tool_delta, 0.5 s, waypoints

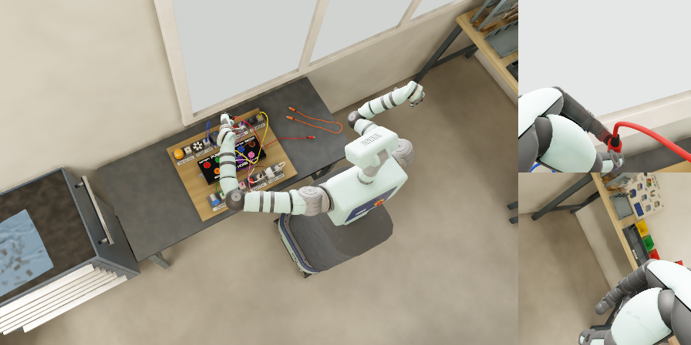R 894 1635 959, 16 97 -20, 79 0 61, 11, tips 13 23 104, 13 55 105, 5 37 62. L -4 1673 863, 40 80 44, 58 15 -80, 1, tips 10 -30 104, 13 -49 106, 6 -38 52. Base. Camera 2694, 7 94 33, 100 -7 0

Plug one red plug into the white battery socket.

R500500500500499500501t500500500i499501500m500500500 L419487546491516482499t504478490i504523490m500500500 B500500500
